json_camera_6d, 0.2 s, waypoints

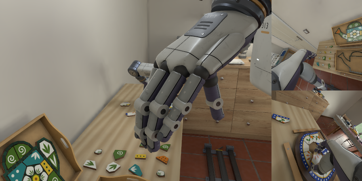R 96 41 1372, 2 94 33, 93 -14 33, 45, tips 14 17 124, 24 77 125, 6 79 125, -10 43 56, -22 42 51. L 62 40 290, 3 94 33, 90 -16 39, 96, tips 15 12 123, 21 -106 124, 4 -106 125, -13 -107 122, -28 -104 102. Base. Camera 1338, -3 -94 -33
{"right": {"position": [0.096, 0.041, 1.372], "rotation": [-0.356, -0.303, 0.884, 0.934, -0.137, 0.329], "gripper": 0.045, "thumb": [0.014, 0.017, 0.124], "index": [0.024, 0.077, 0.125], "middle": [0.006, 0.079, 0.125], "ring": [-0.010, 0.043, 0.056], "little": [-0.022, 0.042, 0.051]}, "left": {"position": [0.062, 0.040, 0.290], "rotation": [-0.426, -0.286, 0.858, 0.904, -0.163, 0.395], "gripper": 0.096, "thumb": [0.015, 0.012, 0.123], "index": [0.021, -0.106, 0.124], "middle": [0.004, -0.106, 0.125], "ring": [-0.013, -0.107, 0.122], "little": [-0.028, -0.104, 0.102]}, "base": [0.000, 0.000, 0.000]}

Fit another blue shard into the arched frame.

{"right": {"position": [0.089, 0.044, 1.366], "rotation": [-0.301, -0.308, 0.903, 0.953, -0.120, 0.277], "gripper": 0.030, "thumb": [0.016, 0.034, 0.122], "index": [0.023, 0.070, 0.124], "middle": [0.006, 0.071, 0.123], "ring": [-0.010, 0.043, 0.055], "little": [-0.022, 0.042, 0.051]}, "left": {"position": [0.063, 0.040, 0.291], "rotation": [-0.426, -0.287, 0.858, 0.904, -0.162, 0.395], "gripper": 0.096, "thumb": [0.015, 0.012, 0.123], "index": [0.021, -0.106, 0.124], "middle": [0.004, -0.106, 0.125], "ring": [-0.013, -0.107, 0.122], "little": [-0.028, -0.104, 0.102]}, "base": [0.000, 0.000, 0.000]}
